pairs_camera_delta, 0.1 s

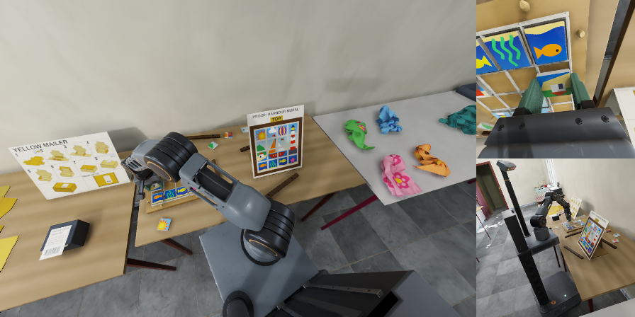R -406 130 776, 0 60 80, -95 25 -19, 48. Base. Camera 753, 0 -60 -80

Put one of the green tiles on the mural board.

position x=+0 y=+1 z=+2 grip=-5 | base forward=+0 left=+0 turn_left=+0.0
